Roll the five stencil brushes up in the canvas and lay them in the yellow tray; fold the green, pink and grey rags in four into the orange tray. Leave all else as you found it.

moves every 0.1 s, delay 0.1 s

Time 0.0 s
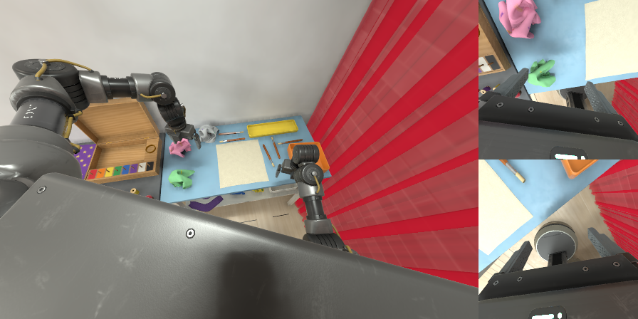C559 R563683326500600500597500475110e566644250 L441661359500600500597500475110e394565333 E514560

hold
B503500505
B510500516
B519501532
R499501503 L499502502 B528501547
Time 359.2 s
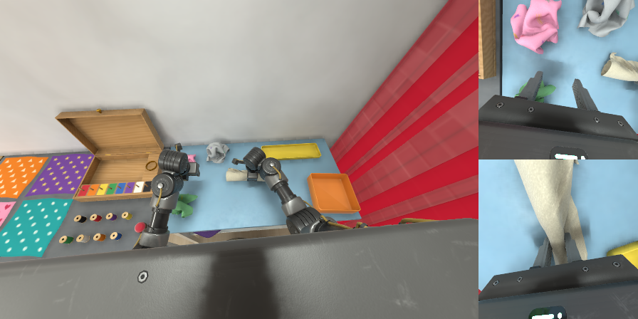C557 R518698346499599512503488599024e557643273 L447670334498596528600502501060e435648249 E495557

hold
R500501499500500500496
R500501500
R500501500499500500505
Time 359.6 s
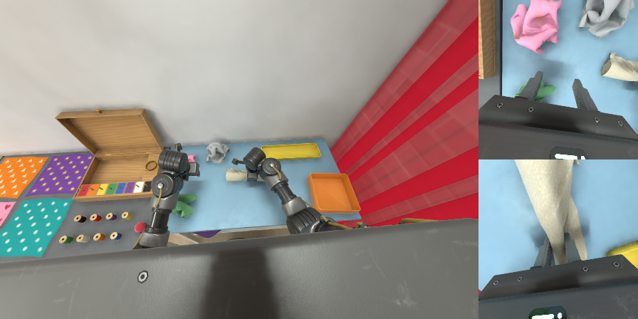C557 R518698346499599513503487599023e557644273 L447670334498596528600502501060e435648249 E495557

hold
R500502499499500500505
hold
hold
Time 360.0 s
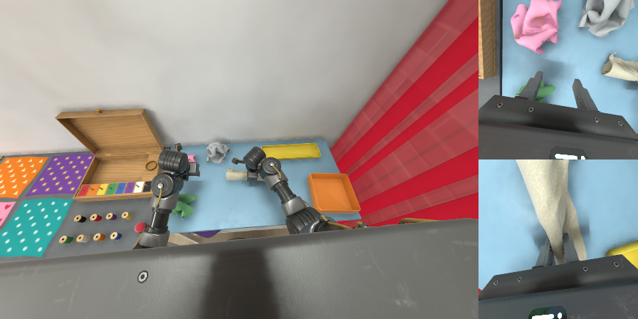C557 R518697346499599512503488599019e557643273 L447670334498596528600502501060e435648249 E495557

hold
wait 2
R500502499
hold
R500501499
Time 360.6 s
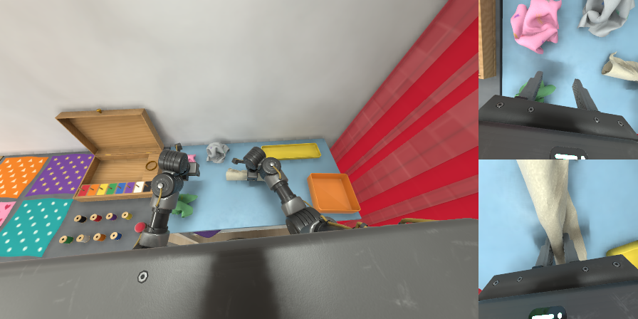C557 R518697346499599512503488599019e557643273 L447670334498596528600502501060e435648249 E495557

hold
R500500499
R500499499
R500498499
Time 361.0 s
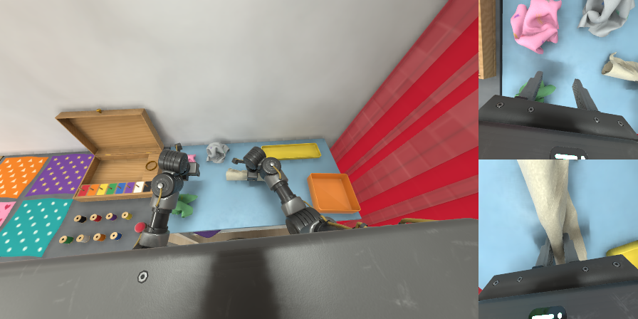C557 R518697346499599512503488599019e557643273 L447670334498596528600502501060e435648249 E495557

R500497500500500500505
R500497500
R500496500500500500505
R500494500
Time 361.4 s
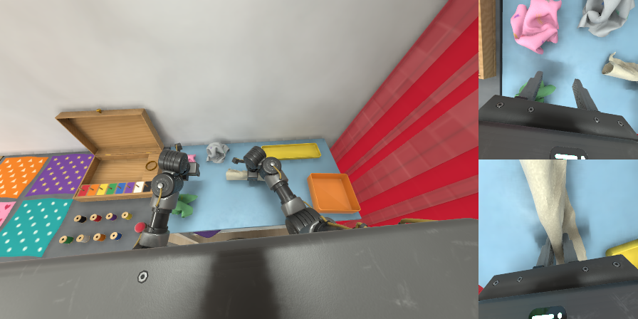C557 R518696346499599512503488599017e556643273 L447670334498596528600502501060e435648249 E495557

R499493500
R499493500
R500493500
R501493500
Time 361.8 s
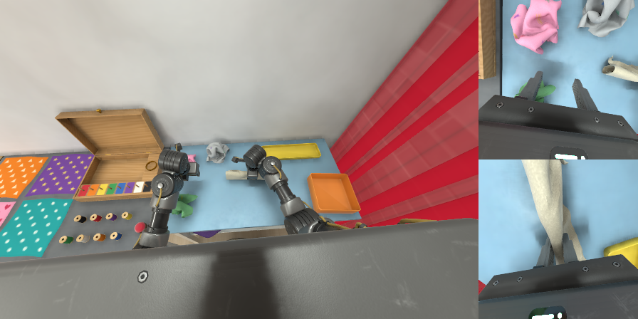C557 R518694346499599512503488599017e555643273 L447670334498596528600502501060e435648249 E495557

R500493500
R500493500
R500494500
hold
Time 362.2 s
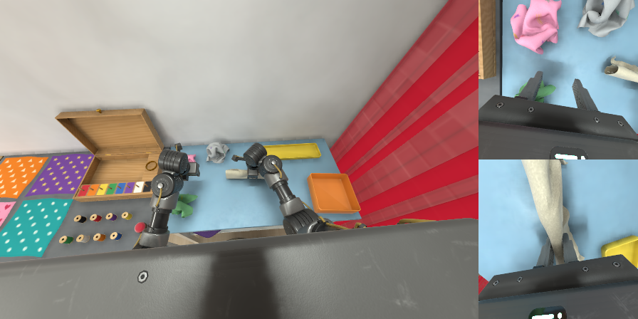C557 R518691346499599512503488599017e554643272 L447670334498596528600502501060e435648249 E495557

hold
hold
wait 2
R501499501
R504497502
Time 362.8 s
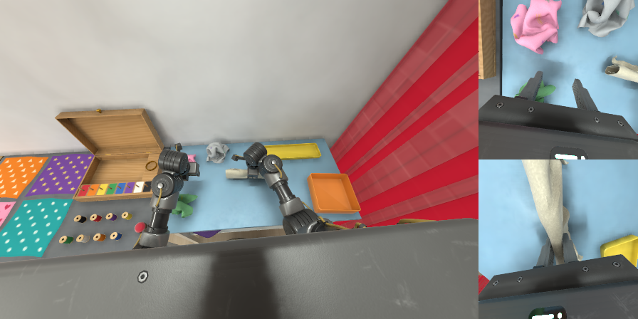C557 R518690346499599512503488599017e554643272 L447670334498596528600502501060e435648249 E495557

R507495504501499500500
R511494507
R514493509501499499500
R517492510501499499500
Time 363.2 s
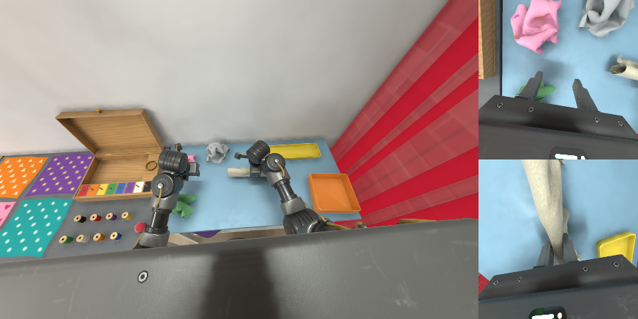C557 R521688348499599513502487599017e554643273 L447670334498596528600502501060e435648249 E495557

R519492509501499500500
R522494509501499500500
R522496507501498500500
R523497507
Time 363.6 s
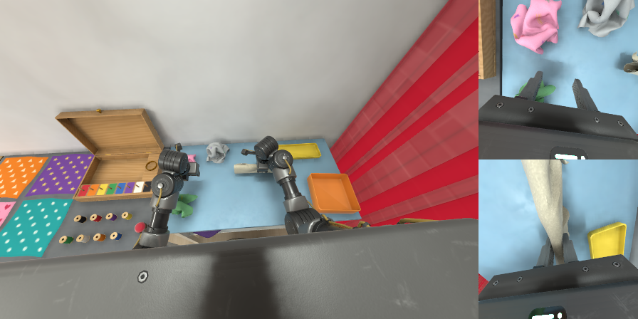C557 R530685352499599514500486599017e555643274 L447670334498596528600502501060e435648249 E495557

R524499507500499499500
R524499507500499499500
R524499506500498499500
R523499506
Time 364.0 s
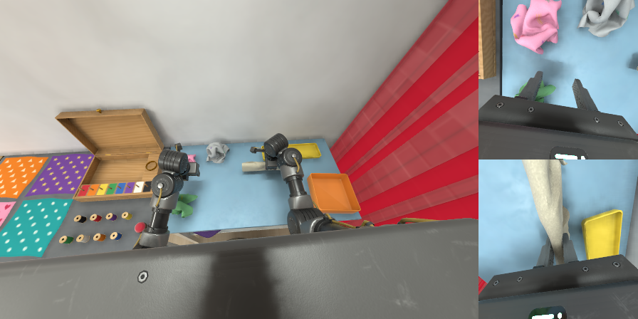C557 R540685355499599514498486599017e557643274 L447670334498596528600502501060e435648248 E495557

R523499506500499500500
R523499506500498500500
R523499506
R523499506500499499500
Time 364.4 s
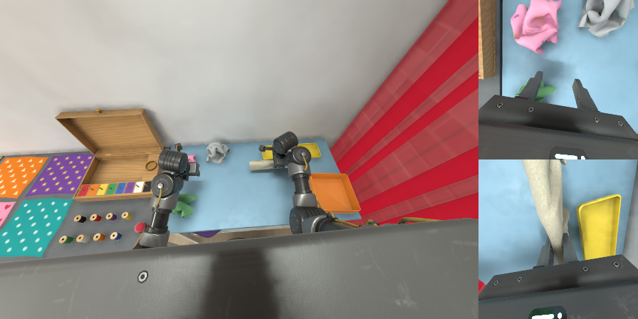C557 R549685358499599514495486599017e559643276 L447670334498596528600502501060e435648249 E495557

R524499506
R525500505500499500500
R525501505
R524502505
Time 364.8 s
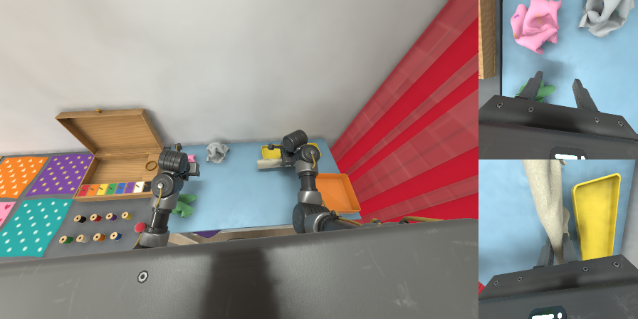C557 R560685360499599514494486599017e562642278 L447670334498596528600502501060e435648249 E495557

R524501505500499499500
R523501505
R524501505
R522502505
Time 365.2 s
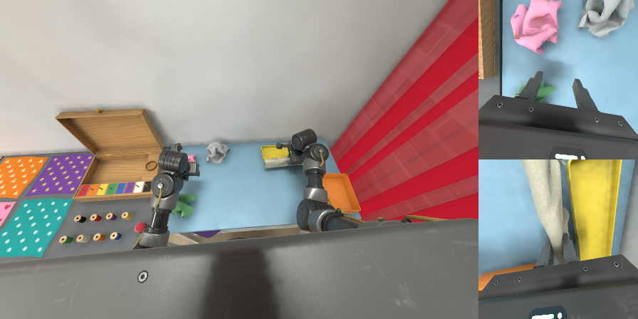C557 R570686362499599514493486599017e566641280 L447670334498596528600502501060e435648249 E495557

R519501504
R515500503
R511500502501499500500
R506500501
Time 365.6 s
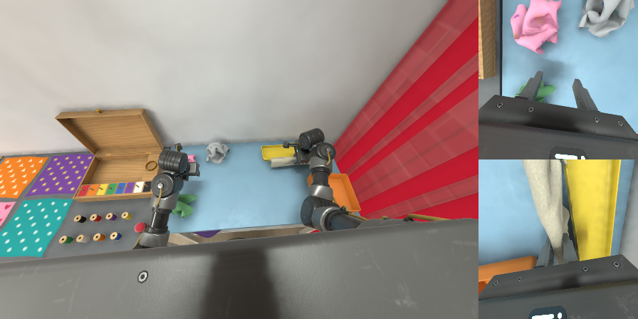C557 R577686364499599514493486599017e569640282 L447670334497596528600502501060e435648248 E495557

R503500500500500500500
R501500500
hold
hold
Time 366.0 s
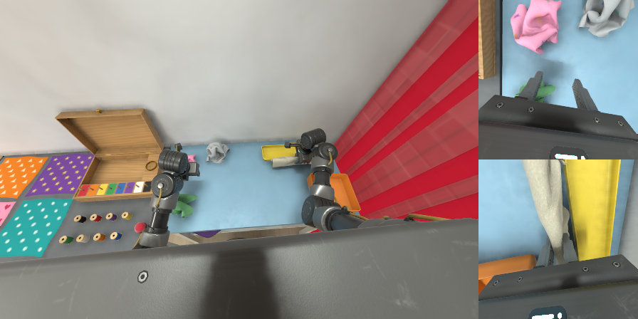C557 R579687364499599514492486599017e570640283 L447670334498596528600502501060e435648249 E495557

hold
hold
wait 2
R500499501
R500499502
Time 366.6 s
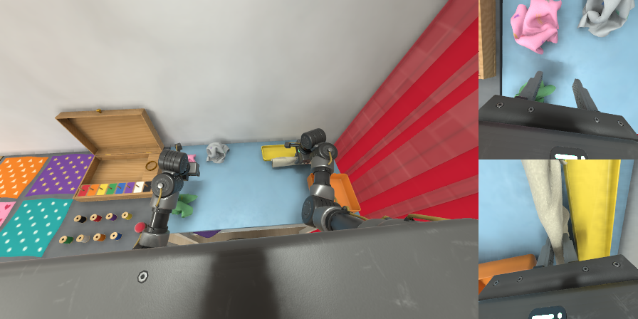C557 R578687364499599514492486599017e570640283 L447670334498596528600502501060e435648249 E495557

R499499505
R499500509
R499500513
R499500515
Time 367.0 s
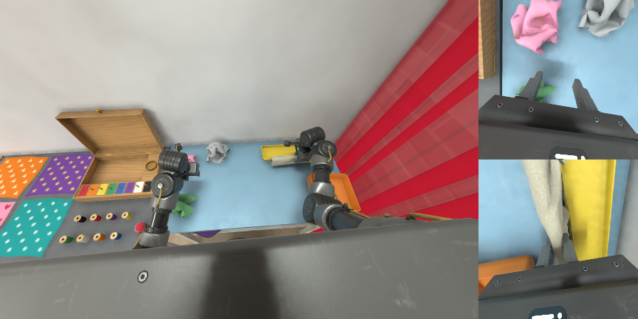C557 R578687367499599514492486599017e571639285 L447670334498596528600502501060e435648249 E495557

R498499516
R498499516
R498499516
R498500515
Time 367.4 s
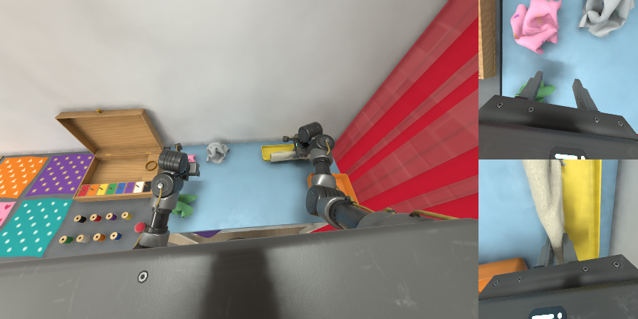C557 R578687374499599514492486599017e574636290 L447670334498596528600502501060e435648249 E495557

R498501516
R499501516
R499503514
R498504511
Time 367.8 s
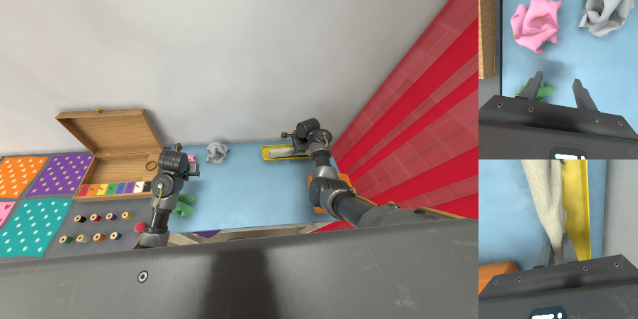C557 R577687381499599514492486599017e576631297 L447670334498596528600502501060e435648249 E495557

R499505508
R500505507
R500506506
R499506506
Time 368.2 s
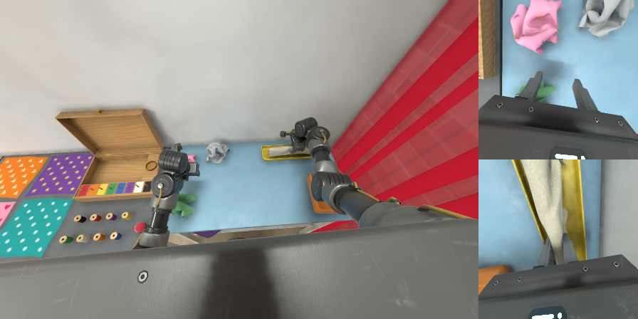C557 R577690384499599514492486599017e578628301 L447670334498596528600502501060e435648249 E495557

R499506506
R499505506
R499505507
R500505508
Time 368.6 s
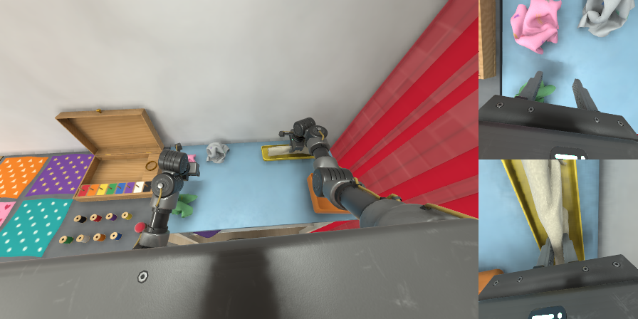C557 R576692387499599514492486599017e578625304 L447670334498596528600502501060e435648249 E495557

R500505507
R500504507
R499505506
R500503505
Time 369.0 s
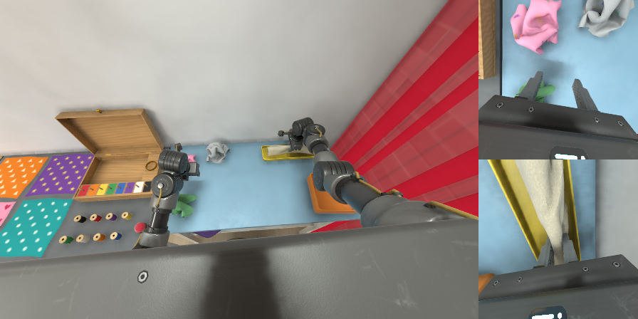C557 R576695390499599514492486599017e578622308 L447670334497596528600502501060e435648249 E495557

R500502502
R500502501
hold
hold
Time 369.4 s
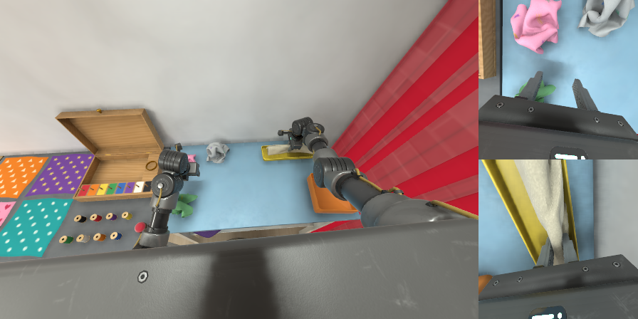C557 R576695391499599514492486599017e578619310 L447670334498596528600502501060e435648249 E495557

hold
hold
hold
hold
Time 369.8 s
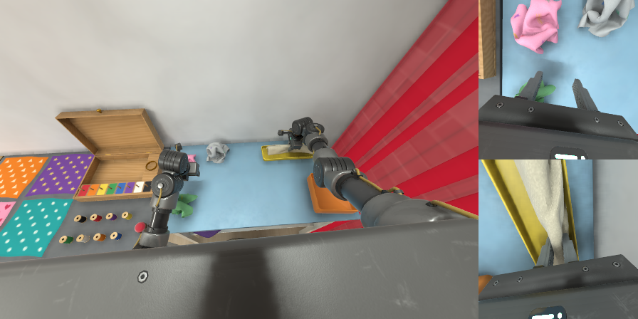C557 R576695391499599514492486599017e578619310 L447670334498596528600502501060e435648249 E495557

R500501500500500500510
R500501500500500500515
hold
R500499499500500500515
hold
